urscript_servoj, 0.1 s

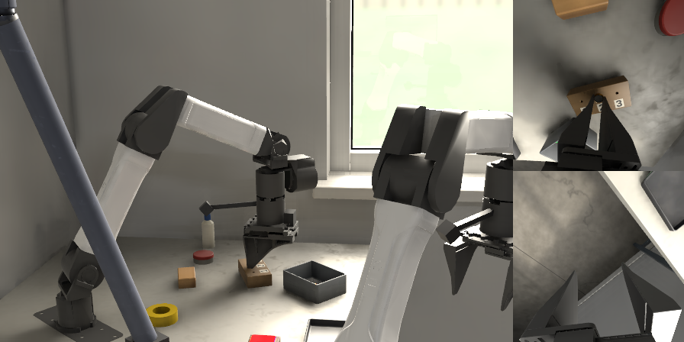R joints 0 28 70 84 88 -1, 401 -292 118, -5 4 -100, -3 100 4, 75. L joints 18 30 86 64 90 -42, 416 214 37, 0 0 -100, 87 50 0, 15. Camera -523 -752 566, 68 69 -24, 70 -71 -3
servoj([0.0085, 0.4959, 1.2235, 1.4708, 1.5345, -0.0211]) # right
rq_move(0) # right
servoj([0.3193, 0.5195, 1.5027, 1.1170, 1.5747, -0.7309]) # left
rq_move(204) # left

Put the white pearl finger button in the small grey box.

servoj([0.3205, 0.5176, 1.4699, 1.1530, 1.5748, -0.7448]) # left
rq_move(214) # left
